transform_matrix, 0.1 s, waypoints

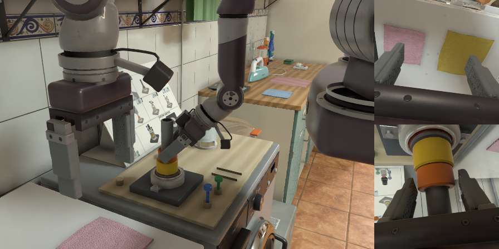R 491 -11 970, 65 27 -71, -39 92 0, 64. L 364 374 1131, 0 0 -100, 0 100 0, 94. Base. Camera 86 666 1339, 43 -83 -35, -89 -46 2
right matrix: -0.657 -0.388 0.646 0.491 -0.279 0.922 0.269 -0.011 -0.700 -0.004 -0.714 0.970; gripper: 0.064
left matrix: -1.000 0.000 -0.002 0.364 0.000 1.000 -0.002 0.374 0.002 -0.002 -1.000 1.131; gripper: 0.094
base: 0.000 0.000 0.000

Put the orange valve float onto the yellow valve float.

right matrix: -0.655 -0.388 0.648 0.492 -0.274 0.921 0.275 -0.011 -0.704 0.003 -0.710 0.970; gripper: 0.070
left matrix: -1.000 0.000 -0.001 0.364 0.000 1.000 -0.001 0.374 0.001 -0.001 -1.000 1.131
